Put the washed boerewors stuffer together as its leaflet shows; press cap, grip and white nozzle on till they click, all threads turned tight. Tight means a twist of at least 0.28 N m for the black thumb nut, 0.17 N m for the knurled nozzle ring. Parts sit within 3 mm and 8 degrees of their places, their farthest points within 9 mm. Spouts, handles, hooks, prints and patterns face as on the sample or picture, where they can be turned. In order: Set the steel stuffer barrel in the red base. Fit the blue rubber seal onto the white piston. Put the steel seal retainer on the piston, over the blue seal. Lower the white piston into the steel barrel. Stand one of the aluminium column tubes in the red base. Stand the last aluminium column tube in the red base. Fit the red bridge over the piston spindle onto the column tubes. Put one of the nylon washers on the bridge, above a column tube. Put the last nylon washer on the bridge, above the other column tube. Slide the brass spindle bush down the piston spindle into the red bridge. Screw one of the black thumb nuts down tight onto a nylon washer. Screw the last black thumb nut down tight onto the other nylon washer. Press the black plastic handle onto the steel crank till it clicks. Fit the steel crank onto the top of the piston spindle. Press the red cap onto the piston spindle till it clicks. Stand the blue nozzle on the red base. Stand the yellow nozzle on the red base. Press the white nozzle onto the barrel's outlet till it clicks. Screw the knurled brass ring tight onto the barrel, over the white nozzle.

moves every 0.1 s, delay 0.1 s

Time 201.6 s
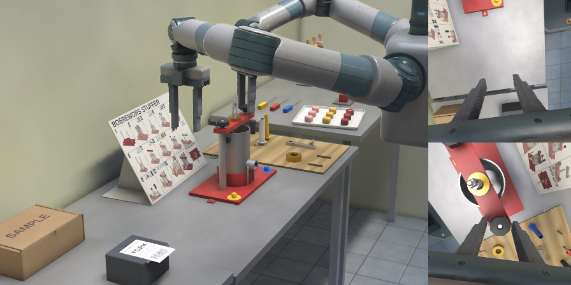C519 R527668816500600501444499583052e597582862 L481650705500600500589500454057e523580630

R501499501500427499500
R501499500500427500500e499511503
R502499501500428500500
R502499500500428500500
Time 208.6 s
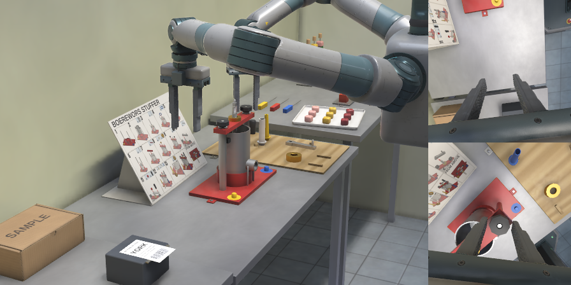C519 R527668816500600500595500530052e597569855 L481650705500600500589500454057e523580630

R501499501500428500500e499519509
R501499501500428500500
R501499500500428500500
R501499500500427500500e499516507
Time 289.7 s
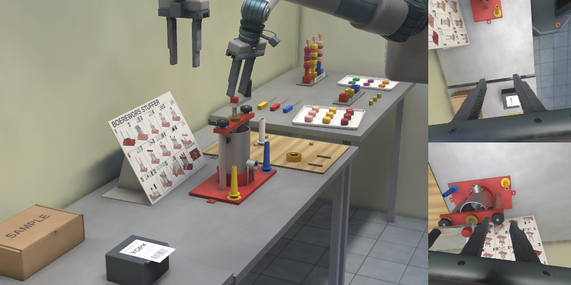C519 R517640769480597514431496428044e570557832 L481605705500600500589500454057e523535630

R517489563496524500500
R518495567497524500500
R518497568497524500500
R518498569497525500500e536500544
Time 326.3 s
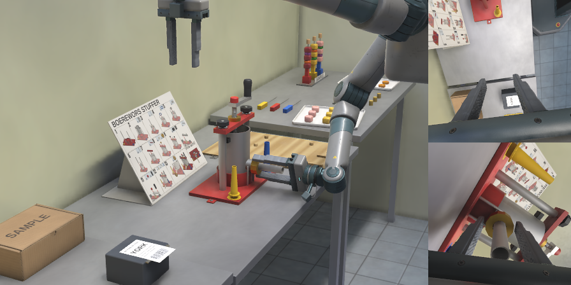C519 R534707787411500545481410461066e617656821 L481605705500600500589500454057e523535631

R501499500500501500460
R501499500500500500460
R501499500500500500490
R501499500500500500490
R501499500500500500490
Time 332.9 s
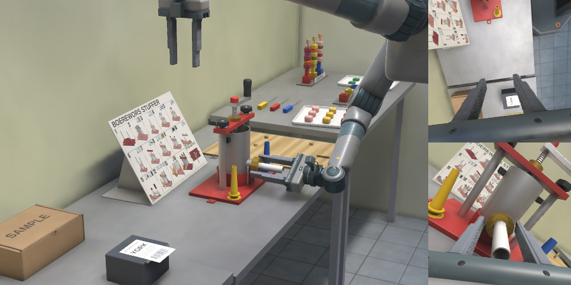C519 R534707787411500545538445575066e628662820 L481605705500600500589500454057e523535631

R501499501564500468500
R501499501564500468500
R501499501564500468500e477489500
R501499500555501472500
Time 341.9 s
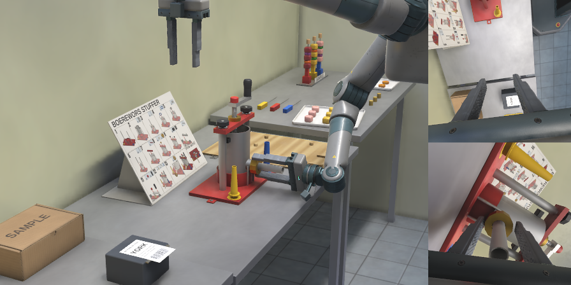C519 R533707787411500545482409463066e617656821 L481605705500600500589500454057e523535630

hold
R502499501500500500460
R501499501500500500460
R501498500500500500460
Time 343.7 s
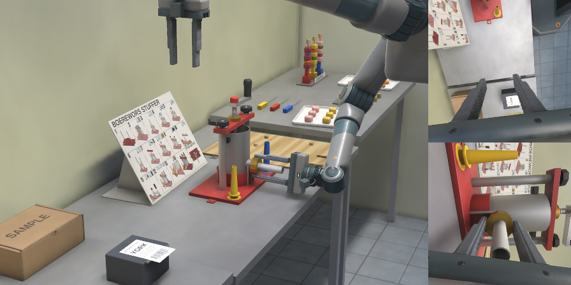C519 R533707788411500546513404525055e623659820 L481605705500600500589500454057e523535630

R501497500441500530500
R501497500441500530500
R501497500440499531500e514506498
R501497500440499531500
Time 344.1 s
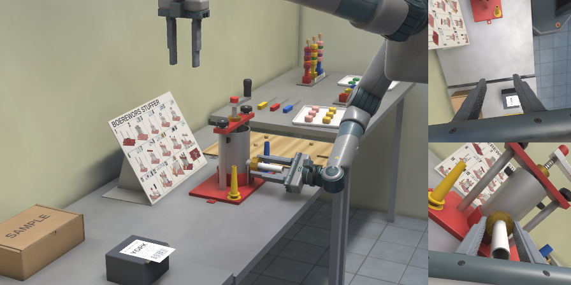C519 R533707788411500546540450577055e629662819 L481605705500600500589500454057e523535630

R501497500441500531500
R501497500441500530500e512506496
R501497500441500530500
R501497500441500531500
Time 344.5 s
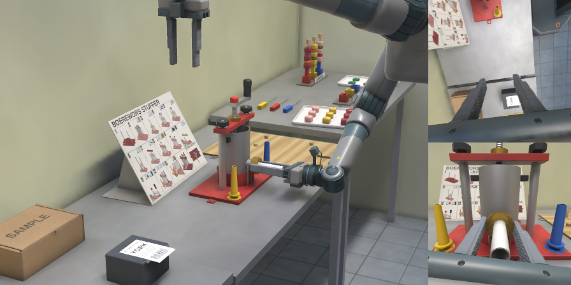C519 R533707788411500546545524586055e634664818 L481605705500600500589500454057e523535630

R501497500441500531500e510504496
R501497501441500531500
R501497501441500531500
R501497501441500531500e509504496
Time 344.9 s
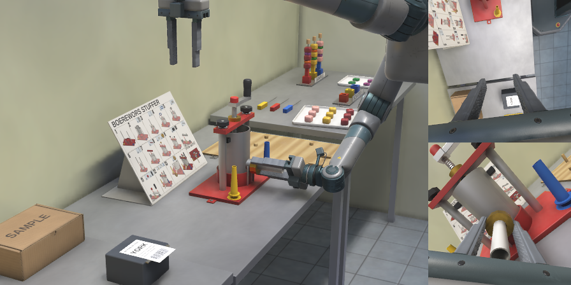C519 R533707788411501546525584548055e638666817 L481605705500600500589500454057e523535630

R501497501441500531500
R501497501441500531500
R501498501444500529500e507503495
R501498501460500521500
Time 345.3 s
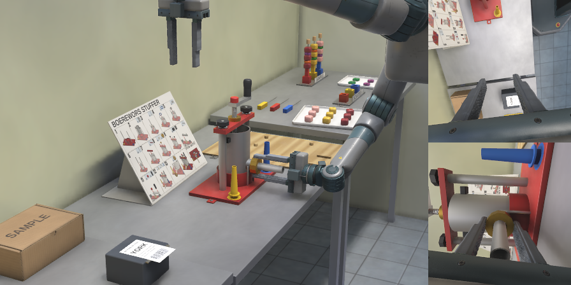C519 R533707788411500545492598482055e642668815 L481605705500600500589500454057e523535630

hold
hold
hold
hold
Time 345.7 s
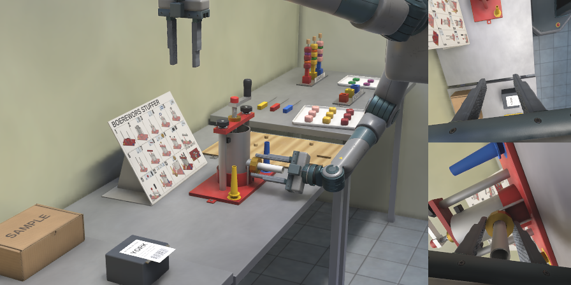C519 R533707788411500545475583450055e643668815 L481605705500600500589500454057e523535631

hold
R501498501500500501511
hold
hold
R502500500
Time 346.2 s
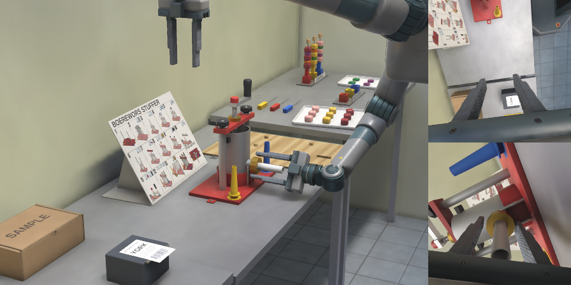C519 R533707788411500545475583450066e643668815 L481605705500600500589500454057e523535631

R502500500511500494500
R502500500530500485500
R501499500548500476500e491497503
R501499500558500471500
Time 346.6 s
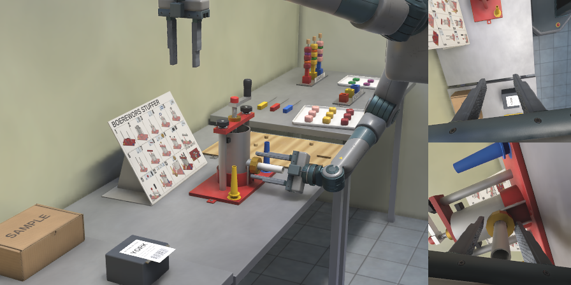C519 R533707788411500545480590460066e643668815 L481605705500600500589500454057e523535631

R501499500562500469500e486495505
R501499501564500468500
R501499501564500468500
R501499501564500468500e485494505
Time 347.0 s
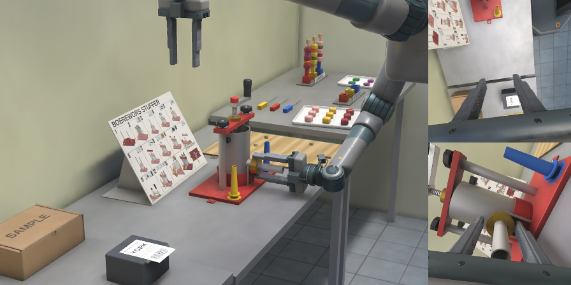C519 R533707788411500545513595527066e639666817 L481605705500600500589500454057e523535631

R501499500564500468500
R501499500564500468500
R501499500564500468500e483493505
R501499500564500468500
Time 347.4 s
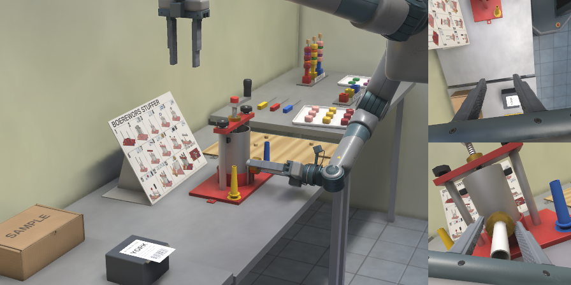C519 R533707788411500545541543581066e635665818 L481605705500600500589500454057e523535631

R501498500564500468500
R501499501564500468500e482492504
R501498501564500468500
R501499501564500468500
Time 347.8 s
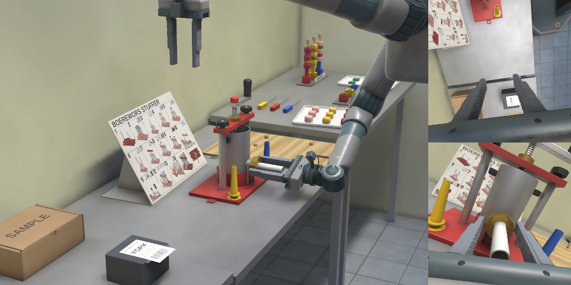C519 R533707788411500545542463583066e630662820 L481605705500600500589500454057e523535631

R501499500563500468500e479490502
R501499500563500468500
R501499501564501468500
R501499501564501468500
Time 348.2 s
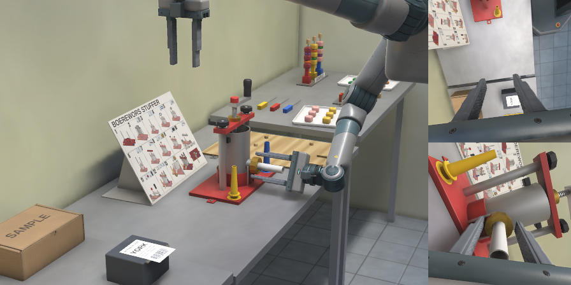C519 R533707788411500545516407533066e623659821 L481605705500600500589500454057e523535631

R501499501555500472500e479490499
R501499501540500480500
R501499501523500488500
R501499501511501494500
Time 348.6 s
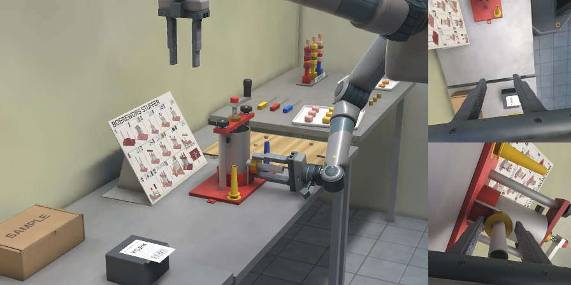C519 R533707788411500545485406470066e617656821 L481605705500600500589500454057e523535631

hold
hold
R501499500500500500460
R501499500500500500460
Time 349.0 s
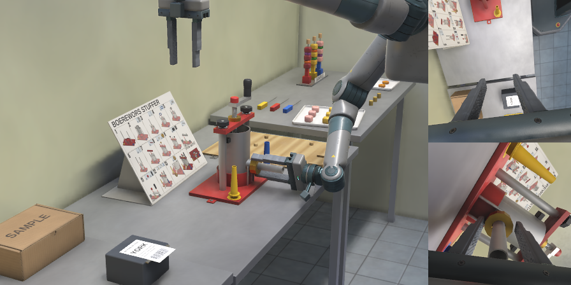C519 R533707788411500546480410461066e616655821 L481605705500600500589500454057e523535630

R501499500500500500460
R501498500500500500490
R501498500500500501490
R501498500499500500490
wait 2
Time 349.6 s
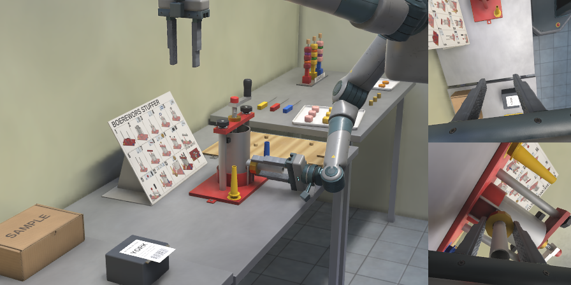C519 R533707788411500546480410461055e616656821 L481605705500600500589500454057e523535630

R501498500500500500500
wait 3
R501498500480500510500
R501498500460500521500e511506501
R501498500445500528500
R501498500440500531500
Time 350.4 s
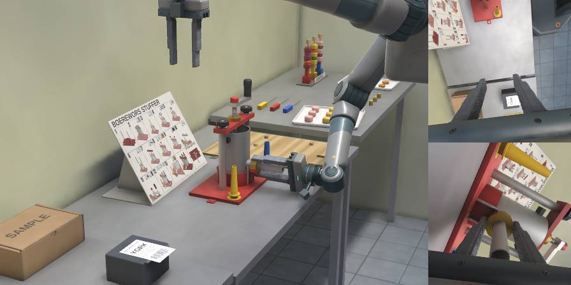C519 R533707788411500546488403478055e618657821 L481605705500600500589500454057e523535630

R501498500439500532500
R501498500438500532500e518509499
R501498500438500532500
R502497500438500532500
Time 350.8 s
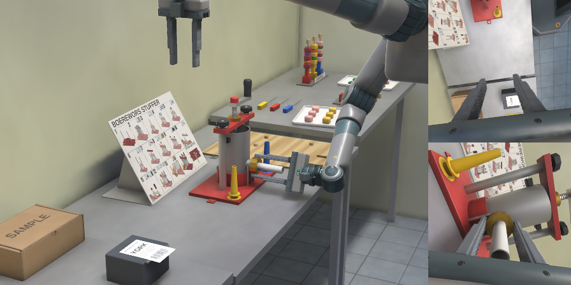C519 R533707788411501546523414545055e625660820 L481605705500600500589500454057e523535630

R502497501438500532500e516507497
R502497501438500532500
R502497500438500532500
R502498500438501532500e513506494
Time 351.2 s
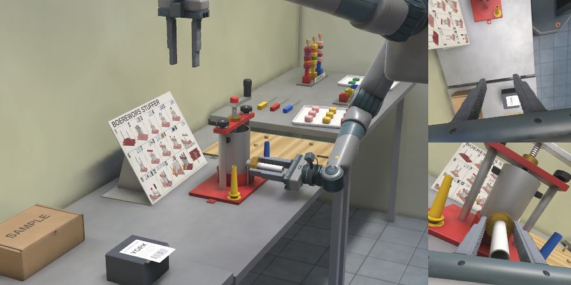C519 R533707788411501545544476587055e630663820 L481605705500600500589500454057e523535630

R501498500438501532500
R502498500438501532500
R502497500437501532500e512506495
R502497501437501532500
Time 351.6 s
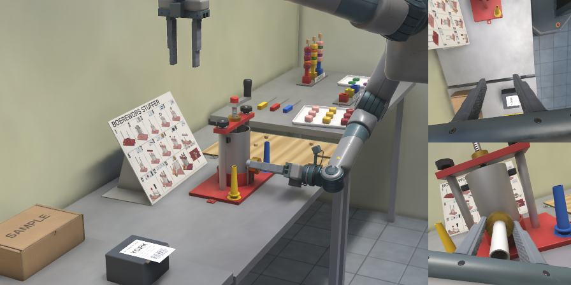C519 R533707788411500545539552576055e635665818 L481605705500600500589500454057e523535630

R502498501437501532500
R502498501439500531500e510504494
R502498501447500527500
R502498501456501522500
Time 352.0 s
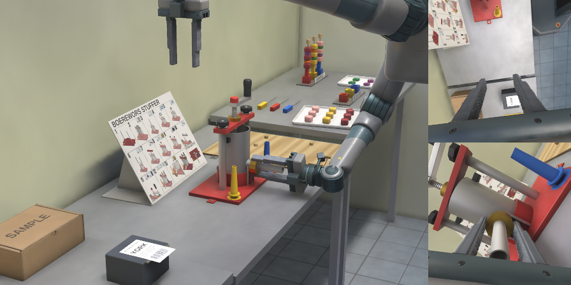C519 R533707788411500545509598519055e640667816 L481605705500600500589500454057e523535630

R502498500463501518500
R502498500466501517500
R502498500469501515500e502502498
R502498500473501513500
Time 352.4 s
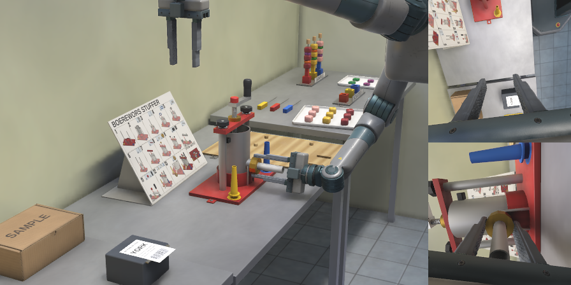C519 R533707788411500545486595473055e642668815 L481605705500600500589500454057e523535630

R502498500481500509500
hold
hold
hold
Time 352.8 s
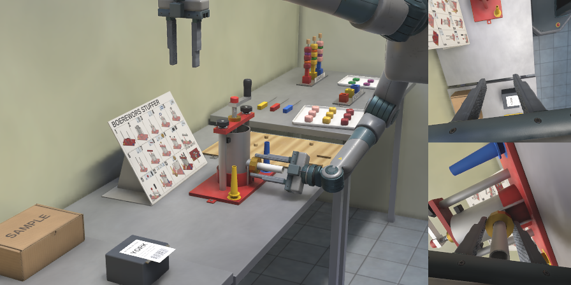C519 R533707788411500545475583451055e643668814 L481605705500600500589500454057e523535630

hold
R502498500500500500511
hold
hold
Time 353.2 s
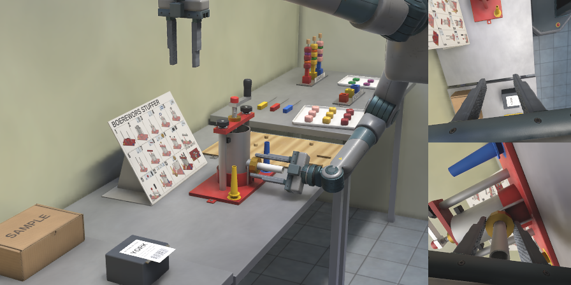C519 R533707788411499545474583450066e643668814 L481605705500600500589500454057e523535630

hold
R501500501503500498500
R501500501519501490500
R501500501537501481500
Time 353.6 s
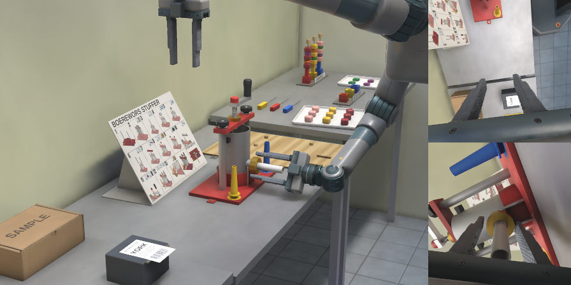C519 R533707788411500545475584452066e643668814 L481605705500600500589500454057e523535631

R501499500550500474500e490496504
R501499501556500471500
R501498501558500470500
R501499501559500470500e487495505
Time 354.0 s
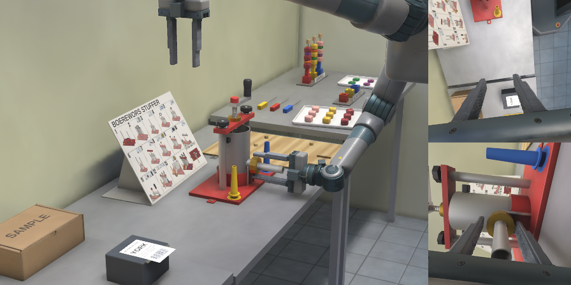C519 R533707788411500546503600504066e641667815 L481605705500600500589500454057e523535631

R501499500560500470500
R501499501560500470500
R501499500560500470500e485494505
R501499500559500470500
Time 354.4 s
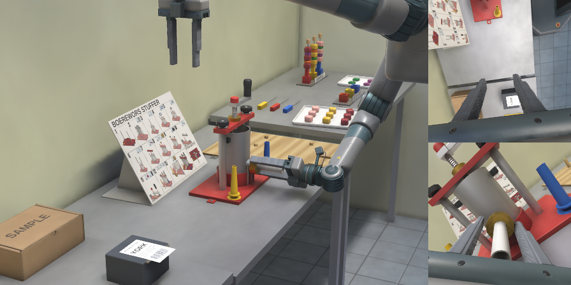C519 R533707788411500546533568565066e637666817 L481605705500600500589500454057e523535631

R501499500559500470500
R501499501559500470500e485493505
R501499500559500470500
R501498501559500470500
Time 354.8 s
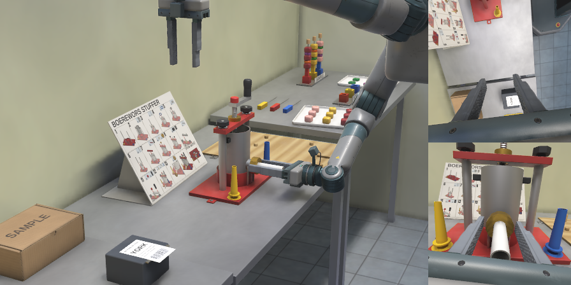C519 R533707788411500546546499589066e633664819 L481605705500600500589500454057e523535631

R501499500559500470500e483492504
R501499501557500471500
R501499500545500477500
R501499501530500485500
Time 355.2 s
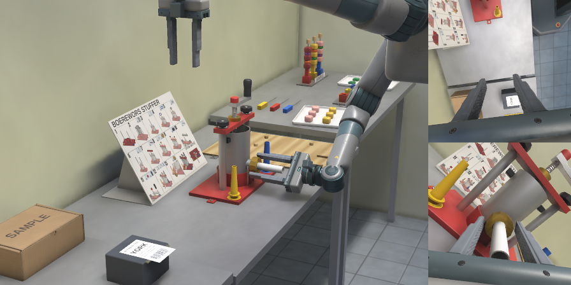C519 R533707788411500545533432565066e628661820 L481605705500600500589500454057e523535631

R501499500516500492500
R501499501
hold
R501499501500500500460
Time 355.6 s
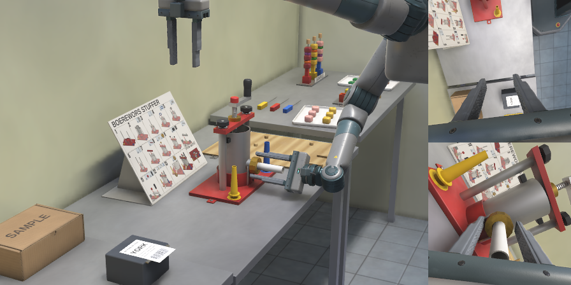C519 R533707788411500545526417550066e626661820 L481605705500600500589500454057e523535631

R501499501500500500460
R501498501500500500460
R501498501500500500490
R501498501499500500490
R501498501499500500490
hold
R501498501500500500500
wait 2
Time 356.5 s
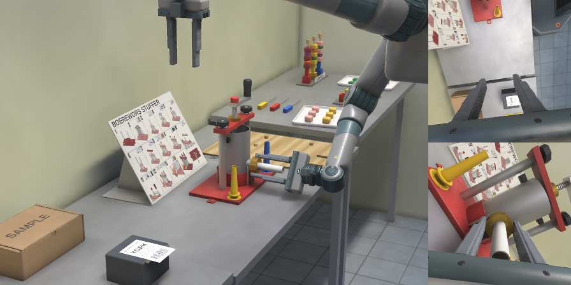C519 R533707788411500545525417550055e626661821 L481605705500600500589500454057e523535630

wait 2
R501498501490500505500
R501498501479500511500
R501498501471500515500e505503498
R501498501469500516500
R501499500474500513500
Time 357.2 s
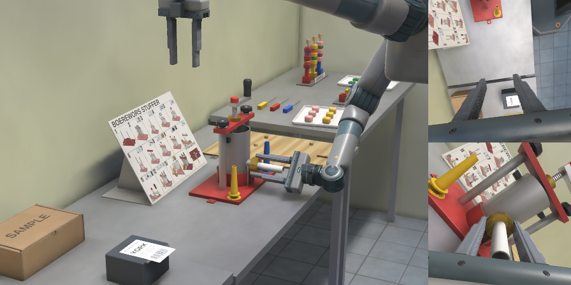C519 R533707788411500545532430564055e627661821 L481605705500600500589500454057e523535630

R501499500481500510500
R501499500486500507500
R501499500489500506500
R501499500489500506500
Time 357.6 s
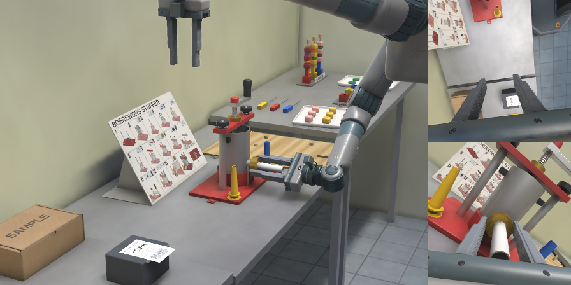C519 R533707788411500545540453579055e629662820 L481605705500600500589500454057e523535631

R501499500489500506500
R501499500489500506500
R501499500489500506500
R501499500490500506500
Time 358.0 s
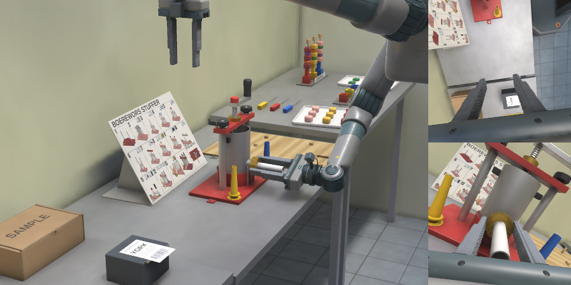C519 R533707788411500545542466584055e630663820 L481605705500600500589500454057e523535631

R501499500490500505500
R501499500490500506500
R501499500488500506500
R501499500482500509500e500501498
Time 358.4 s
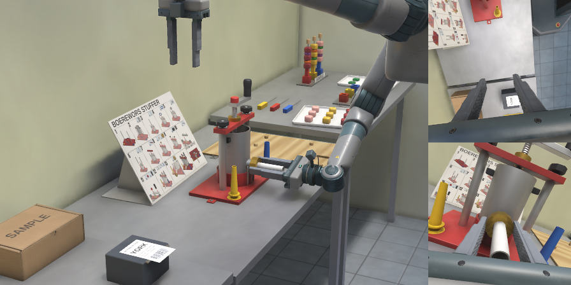C519 R533707788411500545544479587055e631663820 L481605705500600500589500454057e523535631

R500499500475500513500
R500499500470500515500
R500499500470500516500
R500499500475500513500
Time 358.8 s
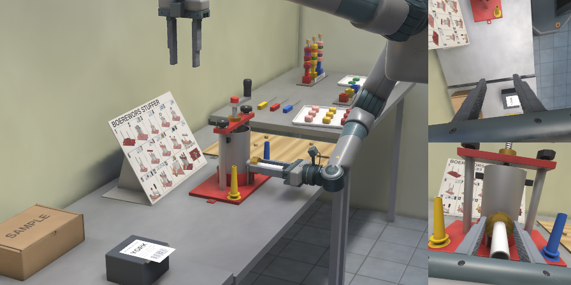C519 R533707788411500545545507589055e633664819 L481605705500600500589500454057e523535631

R500499500481500510500
R500499500486500508500
R500499500488500506500
R500499500489500506500
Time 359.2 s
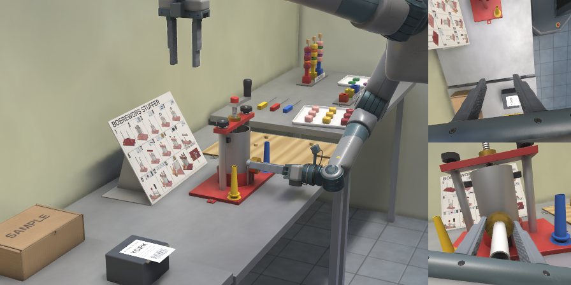C519 R533707788411500545543534584055e635665819 L481605705500600500589500454057e523535631

R500499500489500506500
R500499500489500506500
R500499500489500506500
R500499500490500506500e498500499
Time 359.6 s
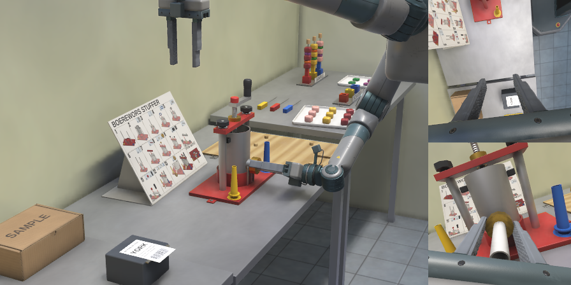C519 R533707788411500545540547579055e636665818 L481605705500600500589500454057e523535631

R500499500490500506500
R500499499490500506500
R500499499489500506500
R500499499489500506500
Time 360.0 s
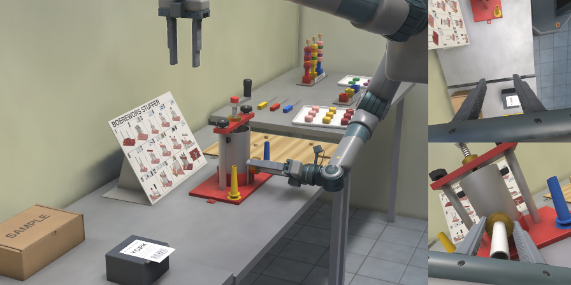C519 R533707788411500545537559572055e636665818 L481605705500600500589500454057e523535631

R500499500489500506500
R500499500489500506500
R500499500490500506500
R500499500490500506500
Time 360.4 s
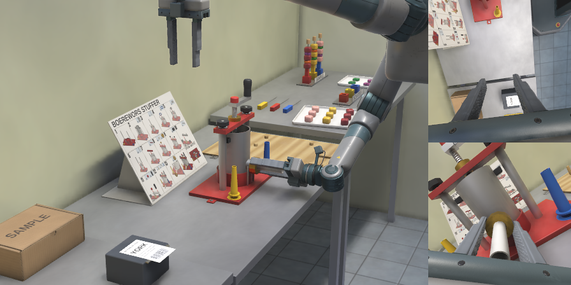C519 R533707788411500546533570564055e637666817 L481605705500600500589500454057e523535631

R500499500488500507500
R500498500482500510500
R500498500476500513500e501501498
R500498500471500515500
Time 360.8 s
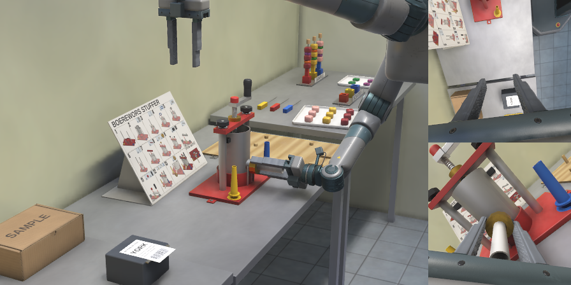C519 R533707788411500546527580553055e638666817 L481605705500600500589500454057e523535631

R500498499470500516500
R500498499475500514500
R500498499481500510500
R500498500486500508500
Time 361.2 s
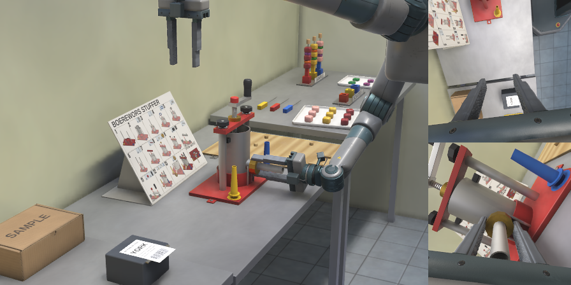C519 R533707788411501546513596524055e639667816 L481605705500600500589500454057e523535631

R501499500502500499500
hold
hold
hold
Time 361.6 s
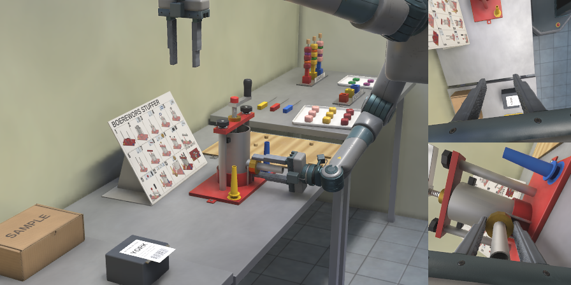C519 R533707788411501546510598519055e640667816 L481605705500600500589500454057e523535630

hold
R501499500496500502500
R501499500492500504500
R501499500488500506500
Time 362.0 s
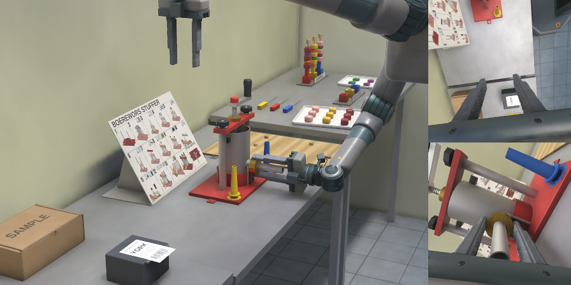C519 R533707788411501546511597520055e640667816 L481605705500600500589500454057e523535630

R501499500487500507500
R501499500487500507500
R501499500488500506500
R501499500490500505500
